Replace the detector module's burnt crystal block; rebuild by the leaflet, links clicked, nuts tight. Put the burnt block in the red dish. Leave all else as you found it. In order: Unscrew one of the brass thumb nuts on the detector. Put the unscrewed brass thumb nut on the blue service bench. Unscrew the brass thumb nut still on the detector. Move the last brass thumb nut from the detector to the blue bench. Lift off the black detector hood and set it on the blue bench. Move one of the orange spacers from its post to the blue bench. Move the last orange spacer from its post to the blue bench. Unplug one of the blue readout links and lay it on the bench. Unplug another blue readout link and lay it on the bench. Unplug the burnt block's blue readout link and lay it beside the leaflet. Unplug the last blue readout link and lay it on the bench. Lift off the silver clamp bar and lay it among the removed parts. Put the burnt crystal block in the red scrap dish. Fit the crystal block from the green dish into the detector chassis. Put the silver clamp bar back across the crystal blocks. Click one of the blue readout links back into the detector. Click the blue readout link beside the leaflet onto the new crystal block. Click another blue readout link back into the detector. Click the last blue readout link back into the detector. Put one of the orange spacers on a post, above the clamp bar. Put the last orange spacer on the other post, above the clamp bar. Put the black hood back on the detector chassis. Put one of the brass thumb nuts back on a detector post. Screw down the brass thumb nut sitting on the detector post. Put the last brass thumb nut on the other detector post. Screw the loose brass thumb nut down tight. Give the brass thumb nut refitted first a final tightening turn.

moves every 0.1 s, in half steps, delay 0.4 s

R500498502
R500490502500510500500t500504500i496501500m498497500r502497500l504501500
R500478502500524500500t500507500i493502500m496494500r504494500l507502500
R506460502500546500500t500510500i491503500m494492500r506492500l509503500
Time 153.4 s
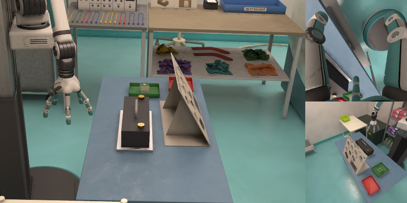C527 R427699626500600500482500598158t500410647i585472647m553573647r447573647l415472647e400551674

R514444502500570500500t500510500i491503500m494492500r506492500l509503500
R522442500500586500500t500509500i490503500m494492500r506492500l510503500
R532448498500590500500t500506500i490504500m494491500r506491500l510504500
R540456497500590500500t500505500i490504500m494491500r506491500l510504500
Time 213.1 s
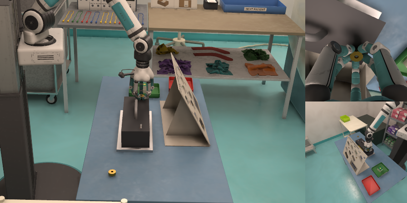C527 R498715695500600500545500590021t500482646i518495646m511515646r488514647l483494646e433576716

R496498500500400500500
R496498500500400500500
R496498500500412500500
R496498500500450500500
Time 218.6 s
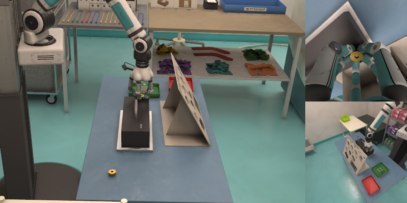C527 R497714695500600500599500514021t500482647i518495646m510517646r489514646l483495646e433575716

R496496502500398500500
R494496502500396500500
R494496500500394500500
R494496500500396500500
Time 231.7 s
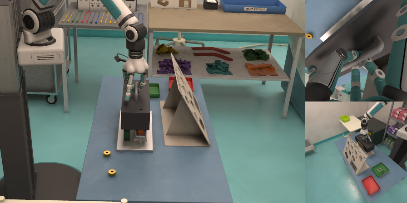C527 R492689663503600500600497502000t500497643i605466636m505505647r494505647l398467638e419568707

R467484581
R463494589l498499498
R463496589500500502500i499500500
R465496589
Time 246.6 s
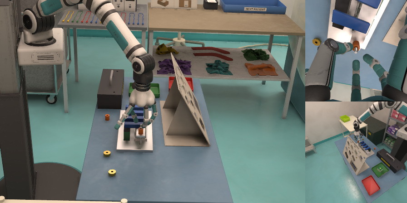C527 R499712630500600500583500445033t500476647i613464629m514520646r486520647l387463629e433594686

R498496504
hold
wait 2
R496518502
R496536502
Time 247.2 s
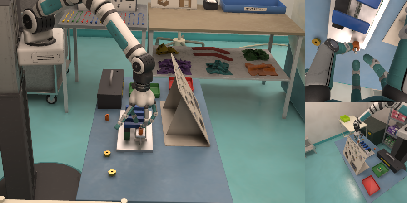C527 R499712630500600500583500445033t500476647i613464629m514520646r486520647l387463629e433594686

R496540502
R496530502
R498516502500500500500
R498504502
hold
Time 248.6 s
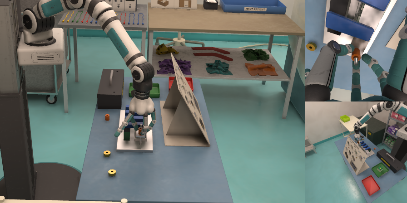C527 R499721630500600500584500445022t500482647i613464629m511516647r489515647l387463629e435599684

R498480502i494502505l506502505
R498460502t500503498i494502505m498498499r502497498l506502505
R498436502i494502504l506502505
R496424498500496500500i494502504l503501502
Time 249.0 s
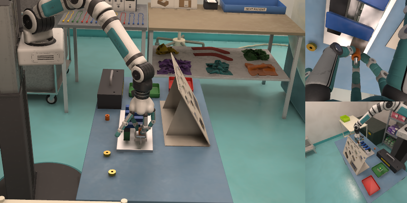C527 R499721630500600500583500445015t500485646i610465631m510513646r490513646l390465632e435599684

R488440482500482500500i495501504r503497498l500500499
R479466462500464500500
R469490437502440500500i496501503m498497498
R461510419500422500500t500505498m498496498r503496498l496499497
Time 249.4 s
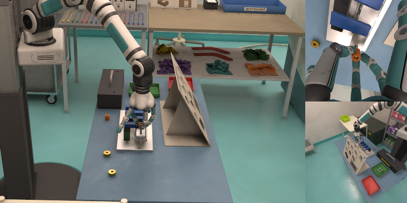C527 R499713630500600500583500445016t500485646i603467637m510514646r490513647l397467638e433594686

R461528419500416500500m497496498l497499498
R465540429500412500500i497501501l498499499
R469556441498410500500i497501502r504496497
R475570452498408500500i496501502
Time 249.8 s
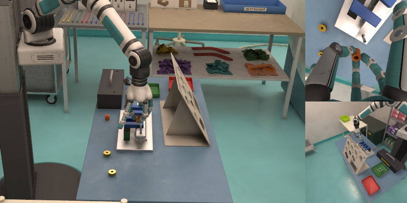C527 R495704622500600500596500471016t500485646i598468641m510514646r490513646l401468641e430593683

R481582466498412500500i496501502
R486588476498420498500i498501501l501501500
R492576488500436498500i498501501
R496556498500456500500i498501501l502501501
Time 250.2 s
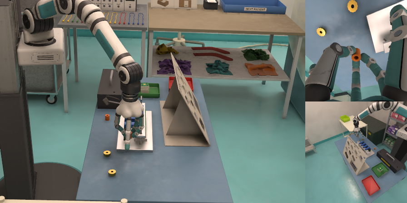C527 R488712607500600501596500528015t500485646i595469643m510513646r490513647l400467640e428604674

R498534500498478500500l506502503
R498520502
R498508502t500503498i501500499m498498498r502498498
Ri503499498
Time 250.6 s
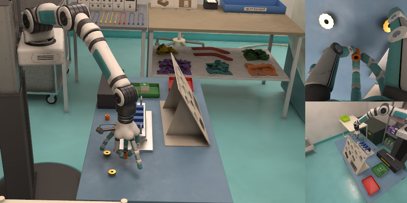C527 R484730599500600501560500580015t500485646i591470644m510513646r491513646l401468640e429618668

Rt500504498i504499498m498497498r502497498l499500500
Rr503497498l500499500
Ri501500500l501500500
Rt500501499i499500500m499499499r501499499l501500500
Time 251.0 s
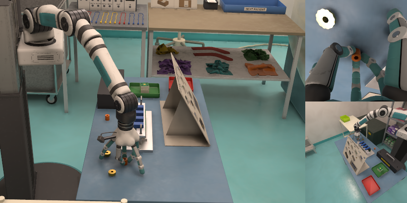C527 R484738599499600500548500588015t500485646i590471645m510513646r491512646l406470643e430622667

Rt500499500i498501501m500501500r499500500
Rr499501500
Rt500499500m501501500
Rt500499500m501501500r499501500
R498494502t500497500m502502500r499502500
R498478502t500493500i506498497m504505500r496505500l494498497
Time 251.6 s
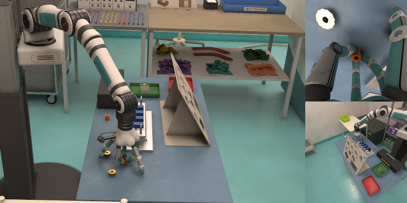C527 R484738599500600500548500588017t500484646i592470644m510514646r490513646l407470643e430622667

R498456502t500493500i513495492r497505500l489497493
R498426502i514495491m502504501l487496492
R498404506500498500500i512496491m501502501r498503501l488496491
R505404542500480500500t500499501i510497492l490497493
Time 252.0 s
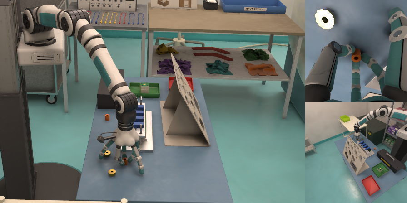C527 R484737599499600500548500588021t500482646i592471644m511515646r489515646l407470643e430622667

R511418584500460500500l494498494
R514440606500456500500i505498496l496499496
R514462610502462500500
R516482610502468500500
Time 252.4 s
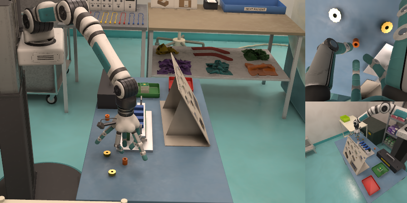C527 R484721601500600500545500589032t500476646i606465635m514520646r486519646l393465634e428611670

R516492610502470500500
R512502598500474500500
R509512580500480500500
R505520548502488500500
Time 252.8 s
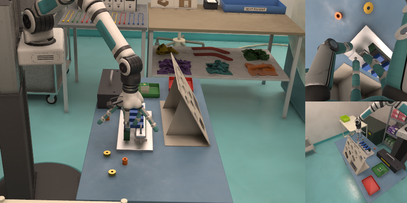C527 R488709624500600500516500599033t500475647i613463629m514520647r485520647l388464629e428592682

R500526516
R498518502
hold
hold
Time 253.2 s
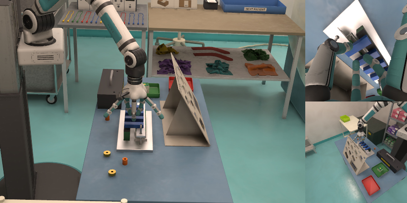C527 R491711643500600499498501600033t500475647i613463629m514520647r485520647l388464629e429584692

R496508500
R496520498
R498522498500502500500
R498518500
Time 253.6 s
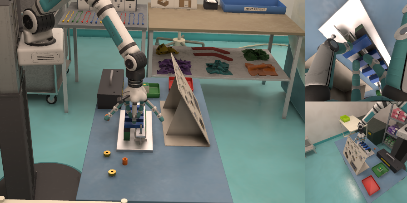C527 R491715644500600500497500600033t500475647i613463629m514520647r485520647l388464629e430586692

R496516502
R496514502
hold
R498500502
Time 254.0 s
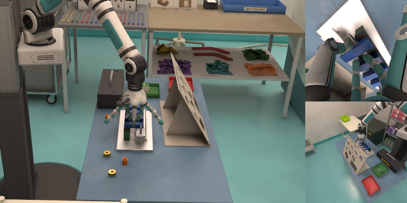C527 R491719643500600500498500600033t500475647i613463629m514520647r485520647l388464629e432588691

R498498502
hold
Rt500502500m499499500r501499500
Rt500506500m497496500r503496500
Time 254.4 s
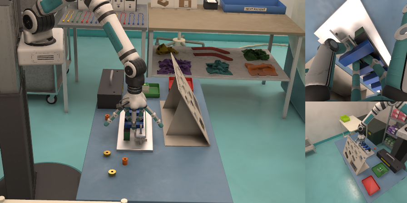C527 R491722643500600500498500600033t500475647i613463629m514520647r485520647l388464629e432589690

Rr505493500
Rt500506500m497496500r503496500
Rt500501500r501499500
Rt500513493i499501501m494491495r506491494l501500501
Rt500524485i496502504m488483488r512483488l503501503
Rt500531477i494502506m484477481r516477481l505501504
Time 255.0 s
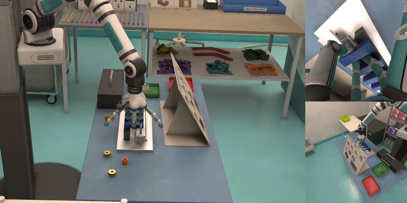C527 R491722643500600500498500600026t500479647i613463629m513517647r487517647l388464629e433589690

Rt500530478i494502505m485478482r515478482l506502505
Ri494502505r514477483l506502505
R498494502t500529479i494502505m487478483l506502505
R498488502i494502505l506502504
R498478502i494502504l506502504
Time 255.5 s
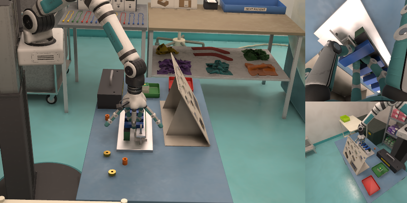C527 R491722643500600500498500600021t500482646i610465632m510516646r490516646l390464631e433590690

R498472502i497501502m488477484l506502504
R498474502l506502504
R498482500i497501502r513477483l506502504
Rl506502504
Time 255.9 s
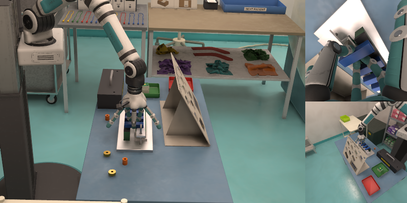C527 R491721643500600500498500600020t500482646i603467638m509516645r490516646l397467637e432589690

Rr512476483l506502503
R498498502
R498494502t500527481m490478485r511478485l504501502
R498478502t500522486m493482489r508482489
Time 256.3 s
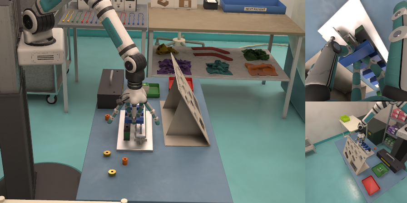C527 R491716643500600500498500600020t500482646i599468641m510516645r490516646l404469641e431587691

R494460496500504500500t500517491m496486493r505485493
R481448468500522500500t500515492m497488494r503487494
R465448439500542500500t500513493m499489495r502489495
R455466417500550500500t500512494m500491497r501490496
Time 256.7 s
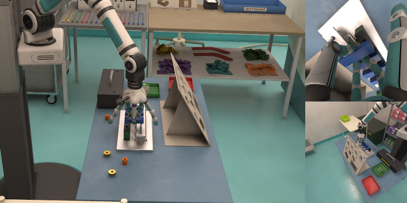C527 R491716643500600500498500600020t500482646i596469642m510516645r490516646l410471645e431586691

R450486405500552500500t500511495m500492497r500491497
R448496403500556500500t500510495m500493497r500492497
R446498403498558500500m501493497
R446502403498560502500t500510495m501493498r500493497
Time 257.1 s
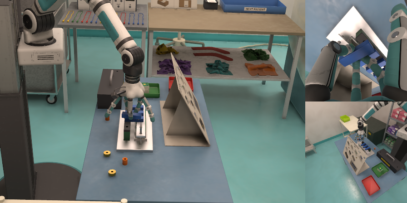C527 R487706636500600500515500599021t500481647i596469642m510515646r489515646l411471646e426583690

R448508405500562502500m501494498
R450518407500560500500r499494498
R450530409498558500500t500509495m501494498
R455548417498558500500
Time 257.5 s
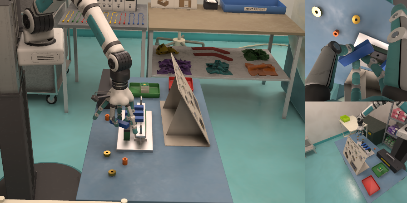C527 R478705617500600500550499586022t500480647i596469642m511515646r489515646l411471646e421587681

R461564427498556500500m502494498
R469580447498550500500t500509496r498494498
R479588464498544500500
R488578480498532500500
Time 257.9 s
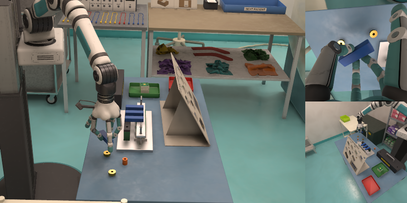C527 R465709593500600501587500549023t500480647i596469642m511515646r489515646l411471646e418599669

R496560494498520500500
R498538500498510498500
R498522502
hold
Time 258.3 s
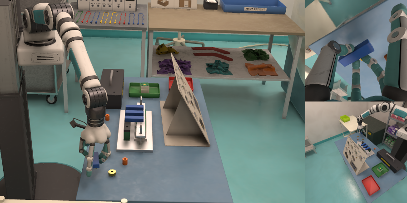C527 R458727580499600501599500512023t500480647i596469642m511515646r489515646l411471646e416617660

R500500502
hold
hold
Rt500507497m501496499r499496499
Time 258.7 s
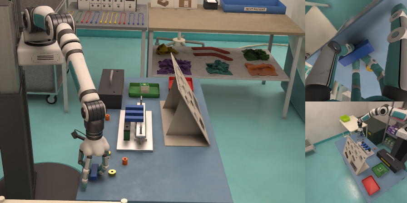C527 R458737579500600500600500502023t500480647i596469642m511515646r489515646l411471646e416624658

Rt500502499m500499500r500499500
Rt500499500m501500500r500501500
R498500502500502500500m501500500r499500500
Rt500499500m501501500r499501500
R498498502500498500500m501501500r498501500
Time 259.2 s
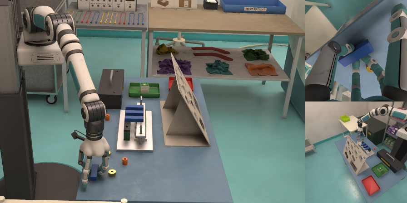C527 R458737579500600500600500502023t500480647i596469642m511515646r489515646l411471646e416624658

R498498502500498500500t500497500m503503500r497503500
R500494502t500496500
R500478502i502499499l497499499
R500454504500504500500t500499499i508497494l488496493
